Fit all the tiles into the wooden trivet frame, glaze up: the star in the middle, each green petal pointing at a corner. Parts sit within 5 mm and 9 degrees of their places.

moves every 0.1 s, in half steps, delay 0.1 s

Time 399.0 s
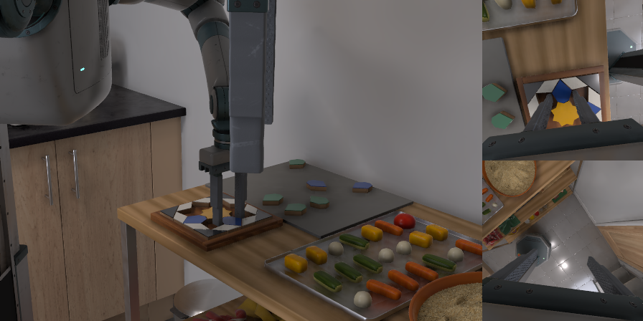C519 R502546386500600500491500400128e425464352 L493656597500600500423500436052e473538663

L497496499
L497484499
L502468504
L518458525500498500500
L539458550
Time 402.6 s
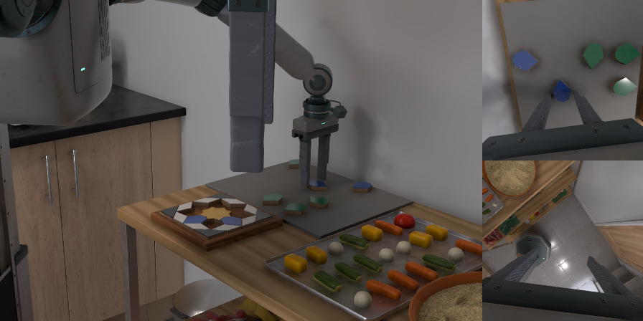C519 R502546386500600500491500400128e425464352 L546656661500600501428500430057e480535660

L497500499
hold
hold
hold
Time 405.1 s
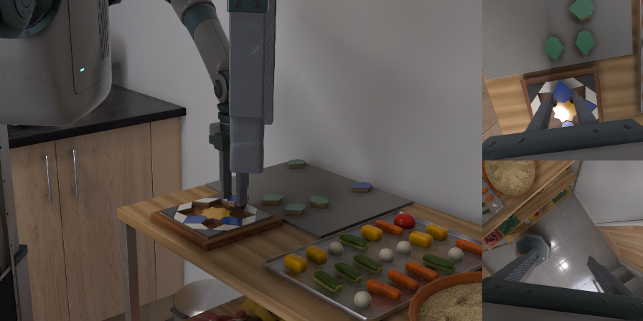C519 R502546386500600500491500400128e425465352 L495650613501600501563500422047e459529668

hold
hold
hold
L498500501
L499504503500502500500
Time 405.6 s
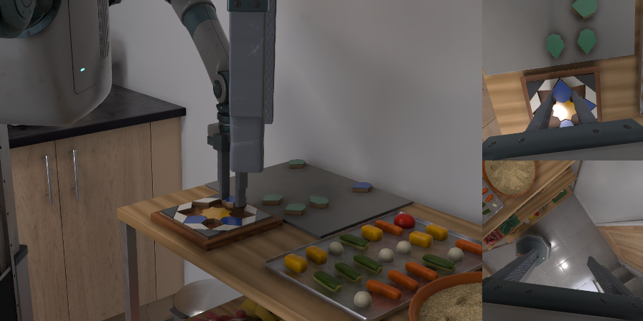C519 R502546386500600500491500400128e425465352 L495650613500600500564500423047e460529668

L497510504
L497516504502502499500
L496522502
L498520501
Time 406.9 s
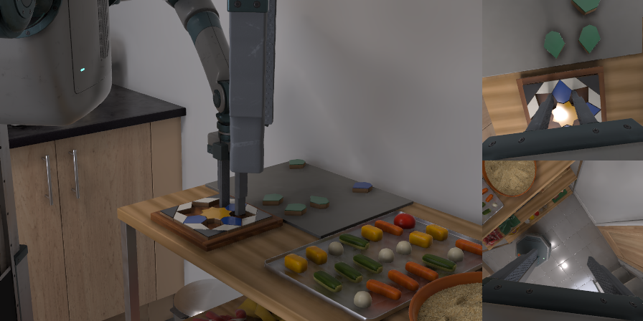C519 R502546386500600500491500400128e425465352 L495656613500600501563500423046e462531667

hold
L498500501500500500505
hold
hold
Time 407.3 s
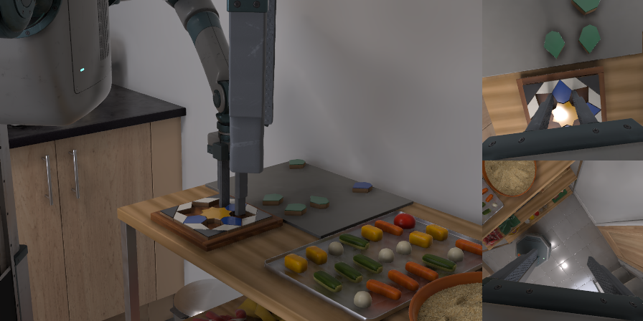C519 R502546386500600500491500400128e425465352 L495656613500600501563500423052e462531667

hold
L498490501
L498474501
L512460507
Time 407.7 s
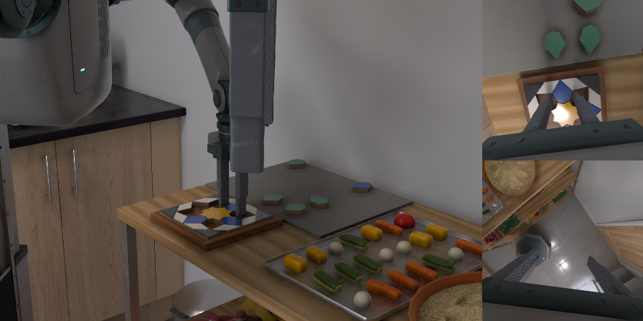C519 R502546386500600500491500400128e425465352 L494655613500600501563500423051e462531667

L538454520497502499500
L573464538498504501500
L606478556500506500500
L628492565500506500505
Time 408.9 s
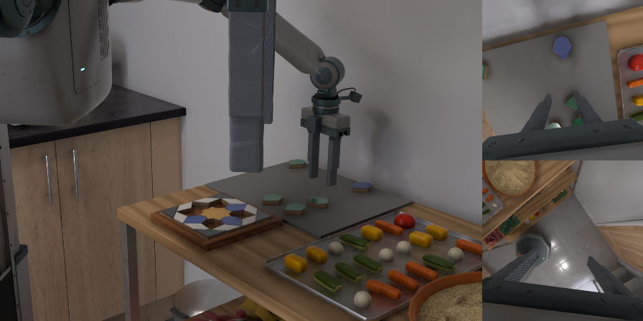C519 R502546386500600500491500400128e425465352 L553648643499600499557499418056e482532660

L622512566
L602514556504504498500
L579514545504504498500
L551512529
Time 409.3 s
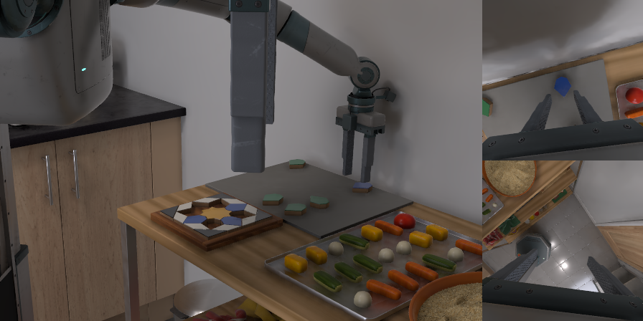C519 R502546386500600500491500400128e425465352 L575650655499600499554499416056e499540648

L525506515
hold
hold
L496498502
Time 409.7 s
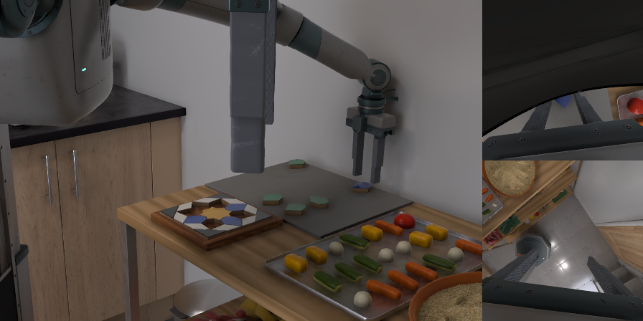C519 R502546386500600500491500400128e425465352 L580652657500600500553500415056e506545641

hold
L498502501
L499514498e510508484
L499524498501500497500
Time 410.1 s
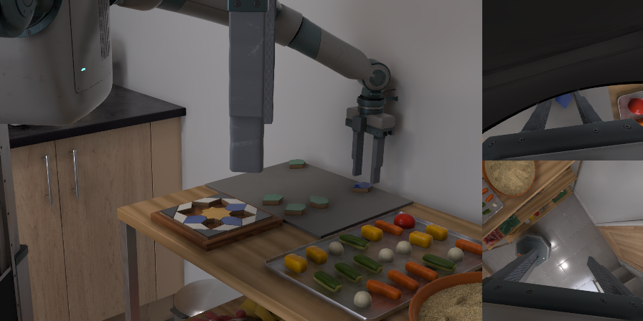C519 R502546386500600500491500400128e425465352 L580652658500600500553500415056e506545641

L499526498
L497520499
L497510499
L497502499500500500487
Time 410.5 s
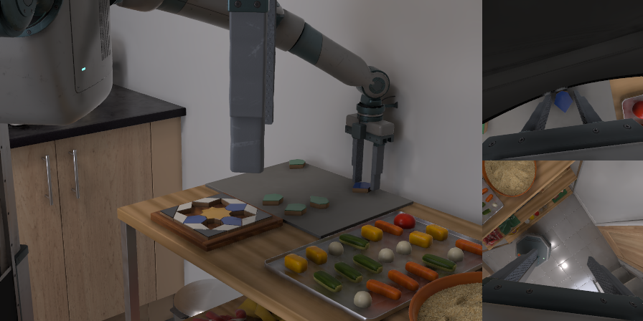C519 R502546386500600500491500400128e425465352 L580657657501600500553500415056e507547639

hold
L497498499
hold
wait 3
L497478499
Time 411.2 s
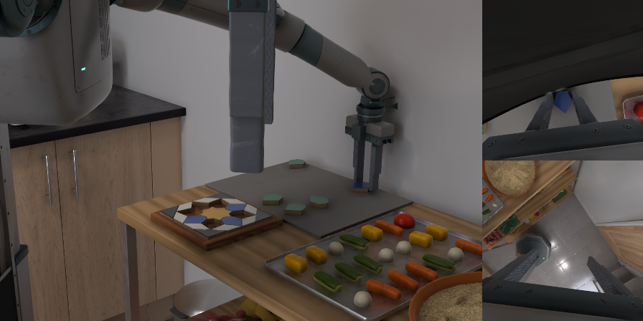C519 R502546386500600500491500400128e425465352 L580657658501600500553500415046e507548638

L492458497500502500500
L471446490500512500500
L440452475501524502500
L406470460499536503500e423446572
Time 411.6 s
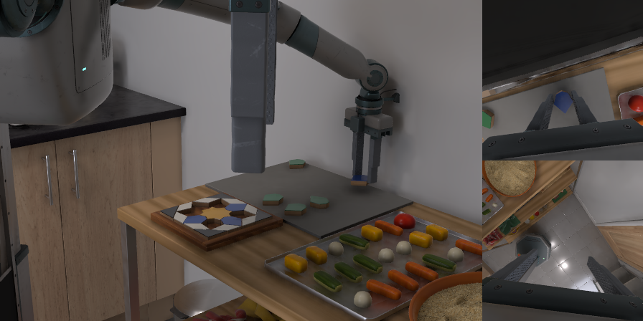C519 R502546386500600500491500400128e425465352 L577651656501600501550500413046e504543643

L384484451498546501500e416452571
L367494443498552501500
L358498439498556501500
L353498437498560501500
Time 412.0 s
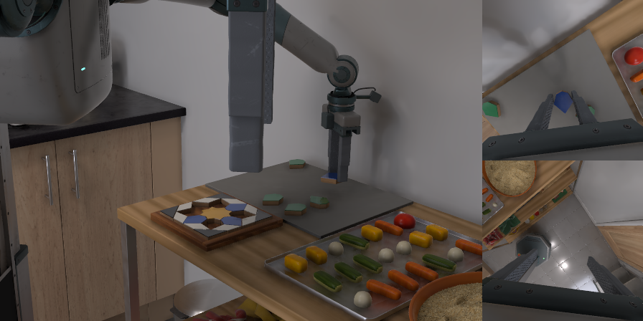C519 R502546386500600500491500400128e425465352 L557648648500600501524501403046e489534656

L350500436498560501500
L348498437498560501500
L350500436499560503500
L350498436499560503500
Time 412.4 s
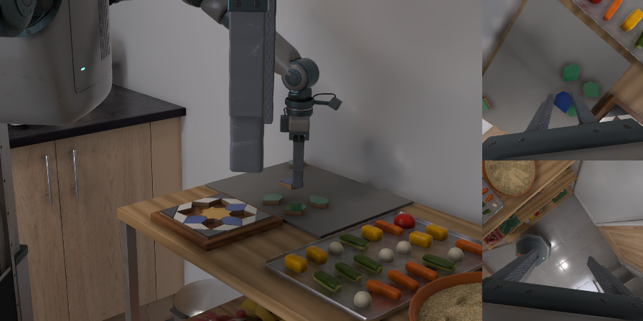C519 R502546386500600500491500400128e425464352 L531648637501600501487501401046e471530665

L350500436499560503500
L351500438498560501500
L351504438498560501500
L356506440499558503500
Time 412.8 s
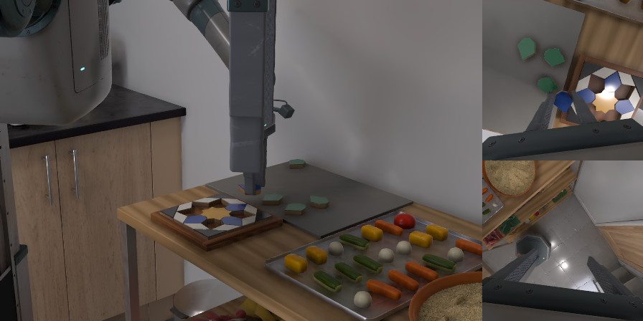C519 R502546386500600500491500400128e425464352 L505648626501600501452501412046e457527669

L364508442499554503500
L389508453498544501500
L417508464498532501500
L450506479498520501500
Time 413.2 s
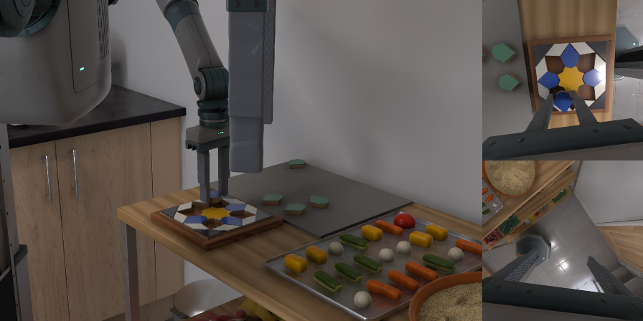C519 R502546386500600500491500400128e425464352 L482650616501600500427501432046e450525670

L475504490
hold
hold
hold
L500502500
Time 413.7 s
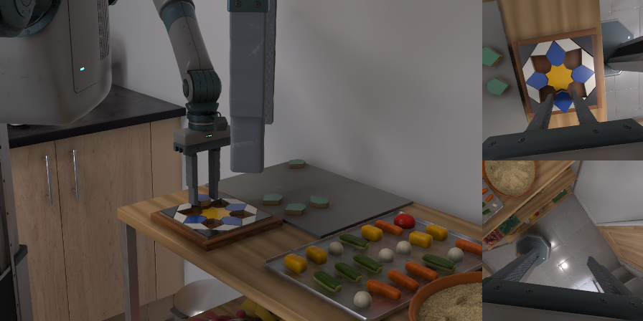C519 R502546386500600500491500400128e425464352 L478651614500600500423500437046e450525670

L500508500503498501500
L500516500
L497522499
L498520501
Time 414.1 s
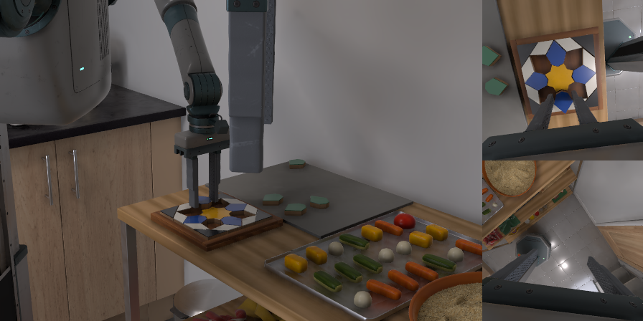C519 R502546386500600500491500400128e425464352 L478653614500600501423500436046e451527670

L498516501
L498508501
L497504499
hold
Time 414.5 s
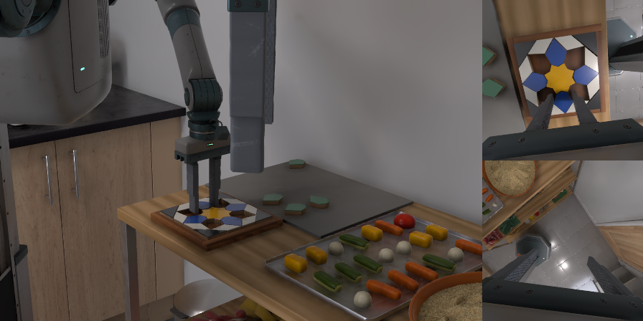C519 R502546386500600500491500400128e425464352 L478656615500600501423500436046e453529669

hold
hold
L500500500499500498505
hold
L497498499500500500500
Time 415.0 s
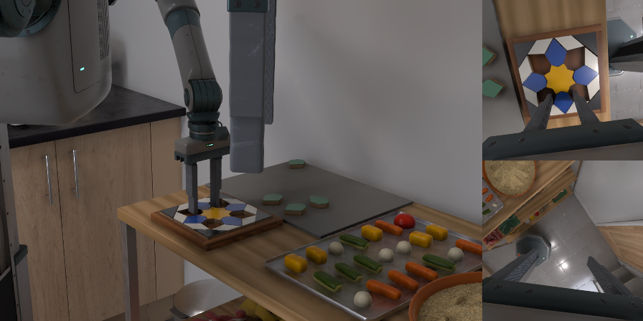C519 R502546386500600500491500400128e425464352 L478656614500600500423500436051e454529669

hold
L497490499
L498476501
L515462508499510498500
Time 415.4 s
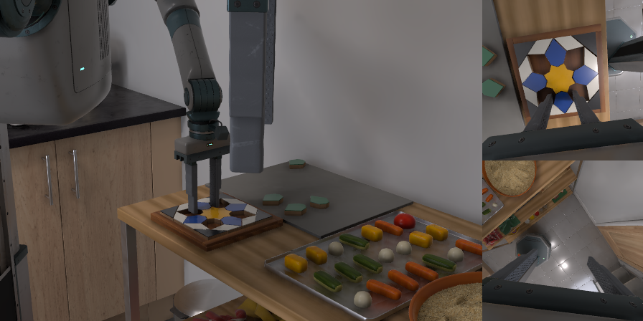C519 R502546386500600500491500400128e425464352 L478655614500600501423500436051e453529669

L543456522499528498500
L581464539499550498500
L610482554500568500500
L629498563500580500500
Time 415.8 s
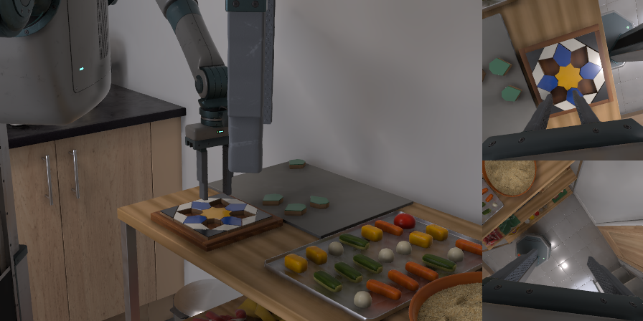C519 R502546386500600500491500400128e425464352 L487648619500600500412501452051e450525670

L640510567500586500500e557516491
L637514566500586500500e567514486
L614512554501572497500e564510485
L578508538501552497500e547512487
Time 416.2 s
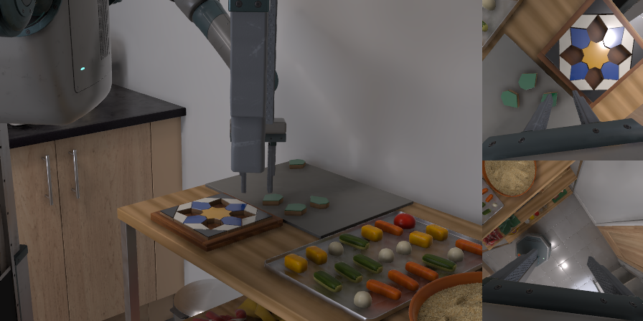C519 R502546386500600500491500400128e425464352 L512650631500600499400500502051e458527669

L541504521501528497500e525508493
hold
hold
hold
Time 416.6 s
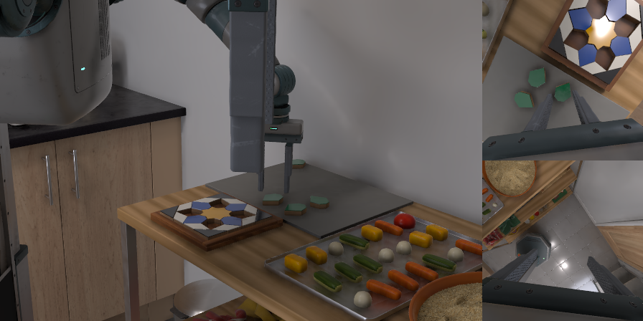C519 R502546386500600500491500400128e425464352 L520651634500600499402500519051e464528667

hold
L499514498
L497526499503500501500
L497528499
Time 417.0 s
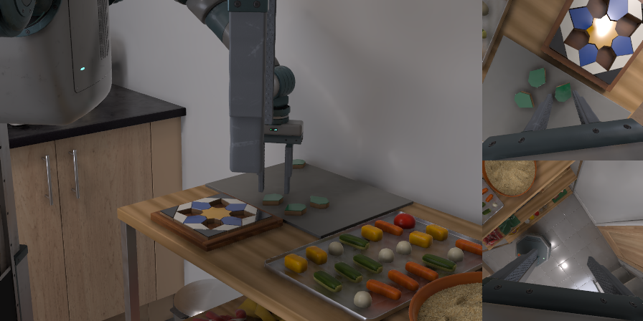C519 R502546386500600500491500400128e425464352 L520653634501600500402501519051e464528667

L497518499
L499508498
L497502499499500498491
hold
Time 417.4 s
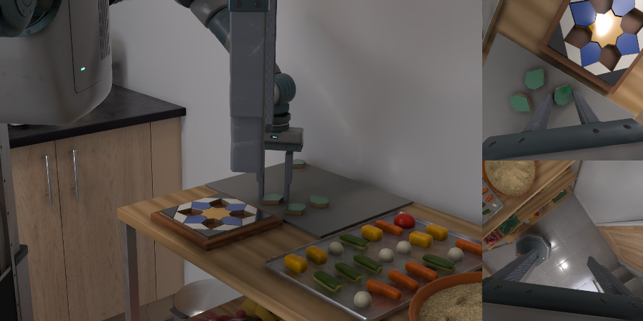C519 R502546386500600500491500400128e425464352 L520656634500600501402500519049e467530666

L498500501500500500500
L498500501
L498500501500500500497
hold
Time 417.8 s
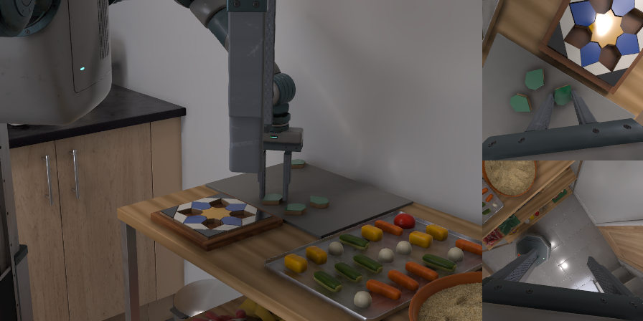C519 R502546386500600500491500400128e425464352 L520656634500600500402500519045e467530666

hold
L498478501
L494460496500498500500
L479450474500488500500
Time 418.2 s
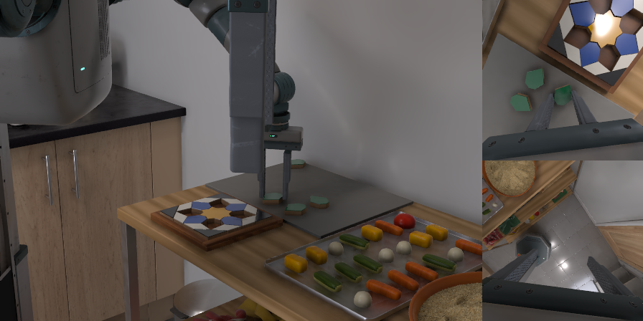C519 R502546386500600500491500400128e425464352 L520655634500600500402500519045e466530666

L456454448500474500500
L429470414500456500500
L408486391498444501500
L399498380498438501500
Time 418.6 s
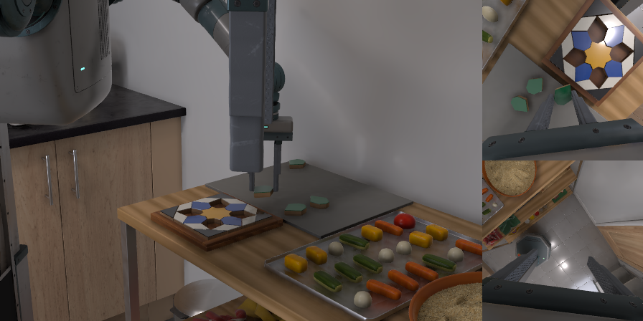C519 R502546386500600500491500400128e425464352 L511648624501600501400501501045e461527668

L396504379498436501500
L401508383498438501500e541532485
L408510389498440501500
L424508410498452501500
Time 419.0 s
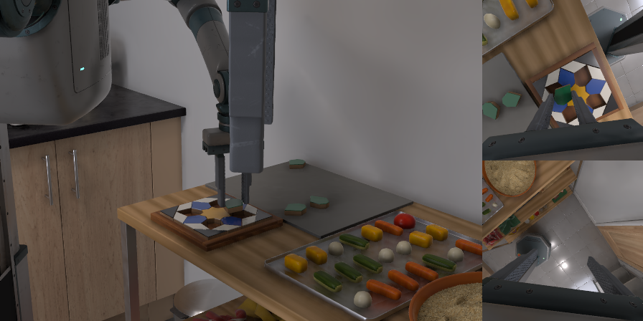C519 R502546386500600500491500400128e425464352 L493649603501600501407501463045e464532667

L442508434498464501500
L467504463498480501500
L484502485500490500500
hold
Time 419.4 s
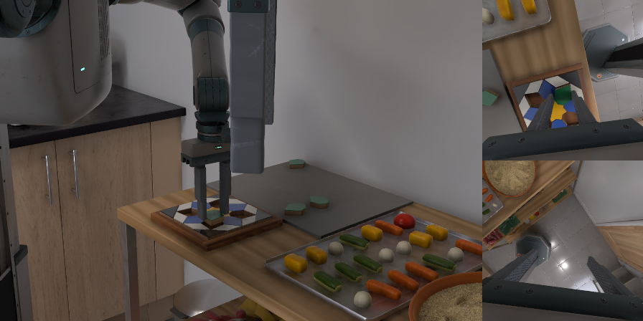C519 R502546386500600500491500400128e425464352 L484650592500600500416500445045e471538663

hold
hold
L498504501
L498508501498498501500
L496512502
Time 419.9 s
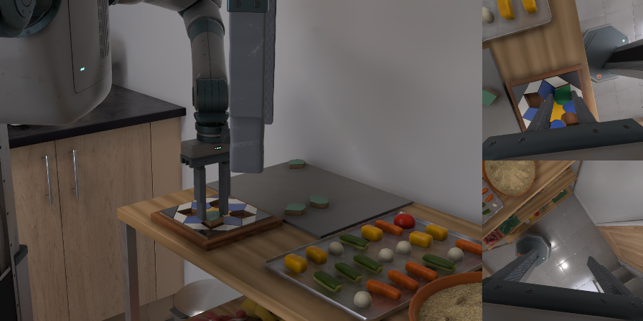C519 R502546386500600500491500400128e425464352 L484651592501600500417501444045e471539663

L498514501
L499514503
L498512501
L498506501
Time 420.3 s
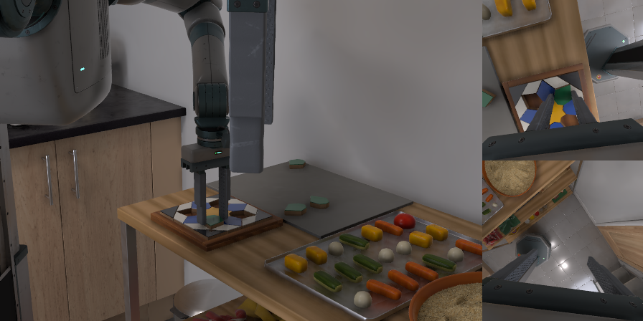C519 R502546386500600500491500400128e425464352 L484653592500600499417500444045e472540663

L498504501
hold
hold
hold
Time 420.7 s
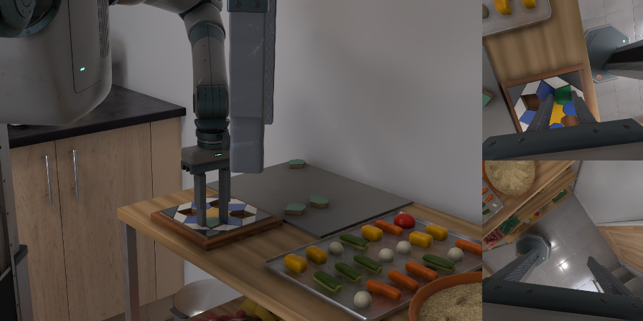C519 R502546386500600500491500400128e425464352 L484654592500600499417500444045e472541663

L497498499500500500510
L497498499500500500505
hold
hold
L498498501
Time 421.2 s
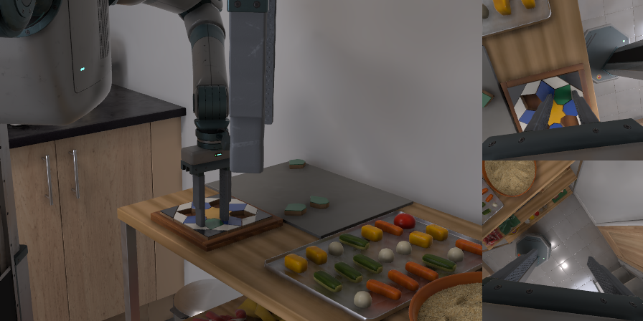C519 R502546386500600500491500400128e425464352 L484654592500600499417500444050e472541662

L498488501
L504478503500502500500
L527466516502506499500
L556464535502512499500
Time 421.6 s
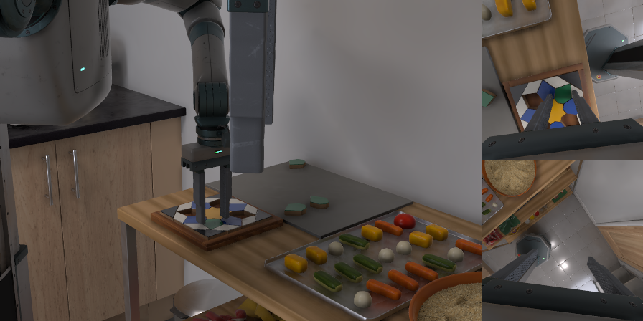C519 R502546386500600500491500400128e425464352 L484652592500600500417500444050e471540663

L594472559502520499500
L622486575500526500503
L641494584500528500500
L645498586500528500500e528478493
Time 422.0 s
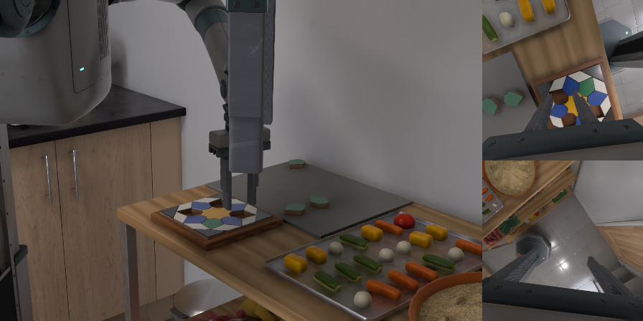C519 R502546386500600500491500400128e425464352 L502648603500600500411500455053e469533665

L645500586500530500500e537486489
L645504586502530499500e549496481
L636508582502530499500e553506477
L624512576501526497500e554510474
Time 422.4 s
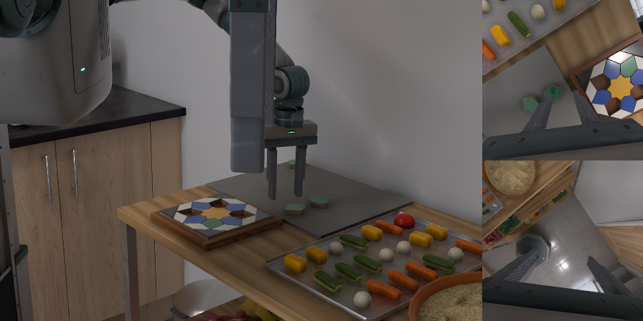C519 R502546386500600500491500400128e425464352 L528649618499600500404499472053e475531663

L599514559501522497500e550512474
L569512543501516497500e539510479
L535508523
hold
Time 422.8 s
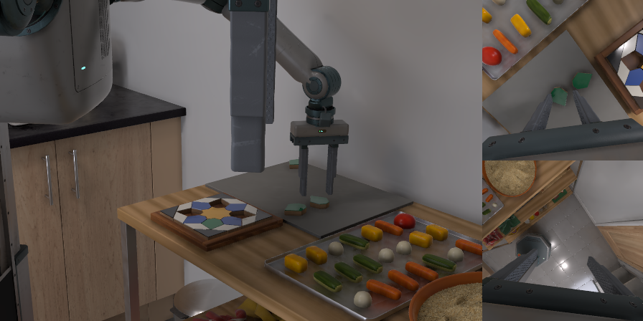C519 R502546386500600500491500400128e425464352 L545651628499600500401499484053e484532659

L501498502
hold
hold
L497514499
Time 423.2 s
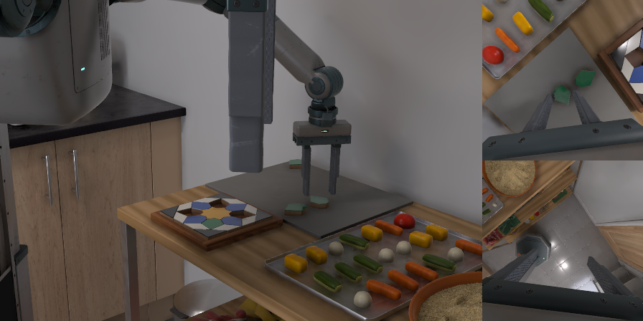C519 R502546386500600500491500400128e425464352 L546651629500600500401500485053e485533658

L497528499
L497530499
L497518499
L497508499
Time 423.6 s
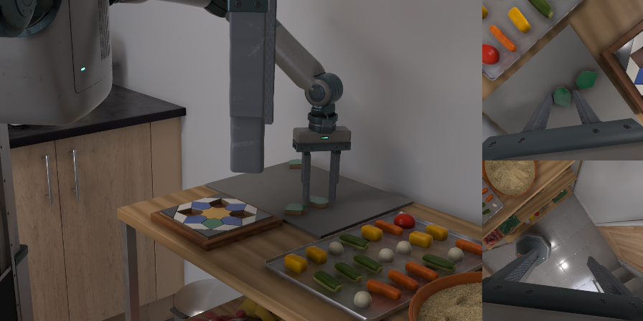C519 R502546386500600500491500400128e425464352 L547655629500600500401500485053e486534657

L497502499502500499489
L498500501
hold
hold
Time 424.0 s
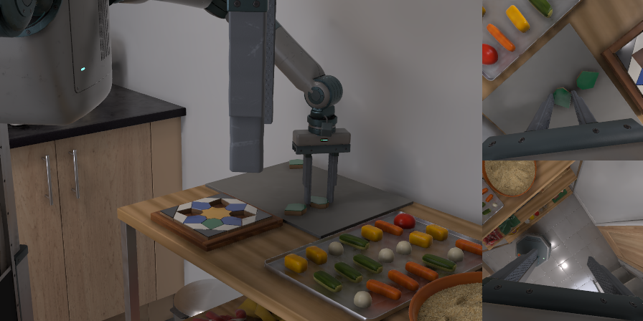C519 R502546386500600500491500400128e425464352 L546656629500600501401500485045e486535657

L498500501500500500496
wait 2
L497480499
L493460499500502500500
L466448494497510499500
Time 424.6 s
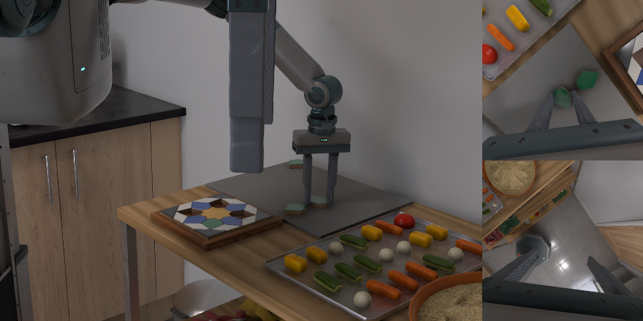C519 R502546386500600500491500400128e425464352 L546656629500600501401500485045e486535657

L426454489498522501500
L378470480498536501500
L344486474500546500500
L325498472498552501500
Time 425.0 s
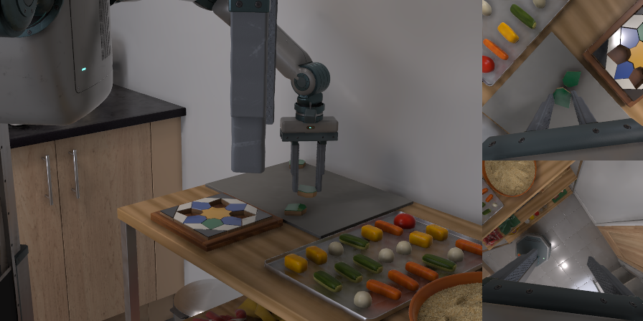C519 R502546386500600500491500400128e425464352 L536648627501600500400501497045e476530663

L322504469498554501500
L330508472498552501500
L344510474499546503500
L375508479499536503500
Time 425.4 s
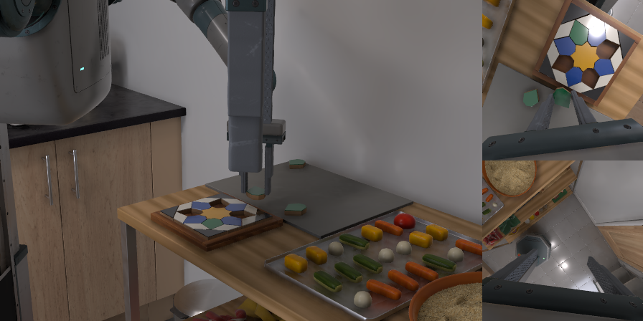C519 R502546386500600500491500400128e425464352 L505649622501600500404501529045e458527669

L411506485500526500500
L449504491500514500500
hold
hold
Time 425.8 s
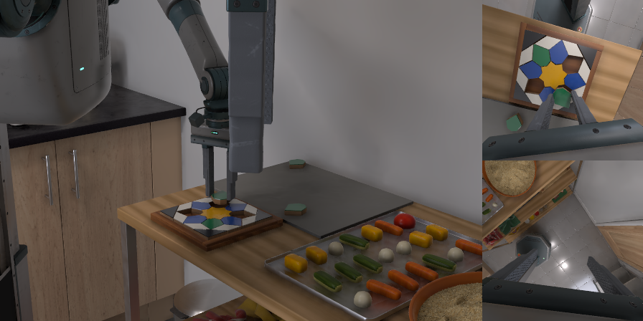C519 R502546386500600500491500400128e425464352 L487650619501600500411501546045e450525670

hold
hold
L498502501500502500500
L498506501
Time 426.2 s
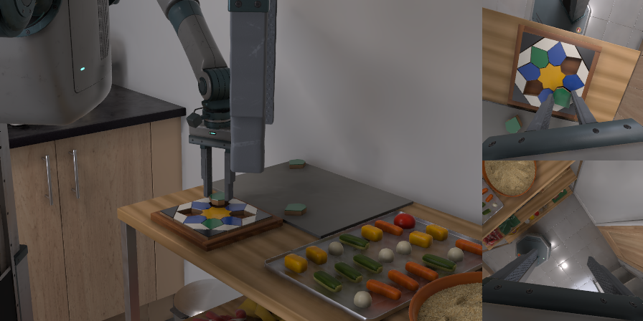C519 R502546386500600500491500400128e425464352 L486650619500600500411500546045e450525670

L498512501
L498514501
L498514501
L497510499
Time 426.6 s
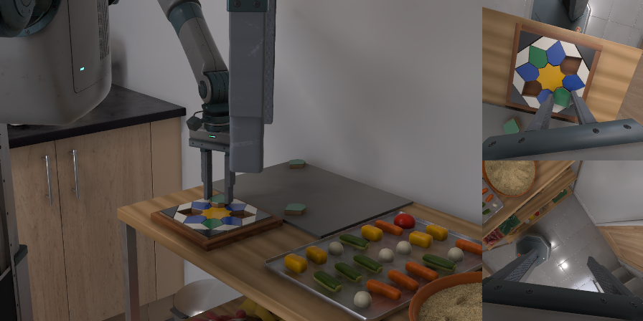C519 R502546386500600500491500400128e425464352 L486653619500600500412500547045e451526670

L497508499
hold
hold
hold
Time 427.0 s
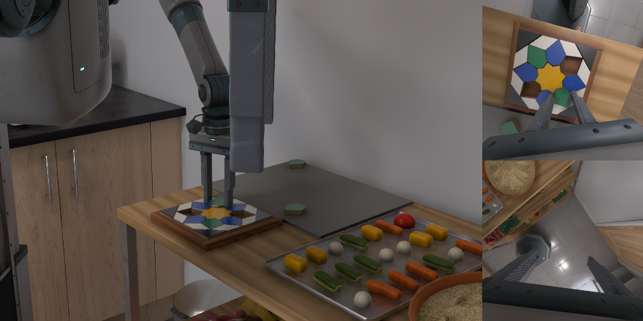C519 R502546386500600500491500400128e425464352 L486654619500600500412500547045e453527670

L498500501500500500510
L498500501500500500505
L498498501
L497488499
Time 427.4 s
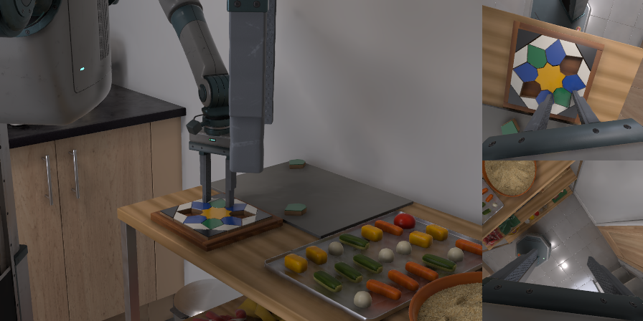C519 R502546386500600500491500400128e425464352 L486654620500600500412500547050e453527670

L504478498
L532468498500502500500
L568464499500504500500
L615476499500508500500e561510489
